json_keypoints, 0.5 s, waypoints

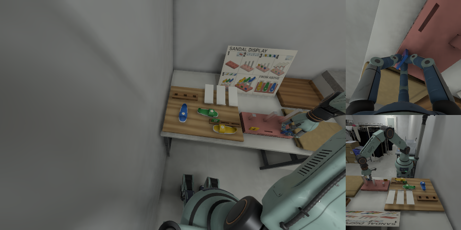R 386 -398 849, -6 -1 -100, 100 -1 -6, 2, tips 0 -12 146, 6 5 144, -5 5 144. Base. Camera 42 219 1465, 52 7 -85, 13 -99 0
{"arm": {"points": [392.5, -397.0, 969.1, 374.6, -398.1, 849.9, 396.9, -398.3, 848.7], "thumb": [0.0, -11.8, 145.7], "index": [6.3, 5.2, 143.7], "middle": [-5.5, 5.1, 144.3]}, "base": [0.0, 0.0, 0.000]}

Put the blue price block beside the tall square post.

{"arm": {"points": [392.4, -396.3, 969.1, 358.8, -397.9, 850.8, 412.7, -398.6, 847.8], "thumb": [0.0, -29.7, 146.1], "index": [21.1, 13.5, 146.0], "middle": [-22.4, 13.4, 145.6]}, "base": [0.2, 0.2, 0.000]}
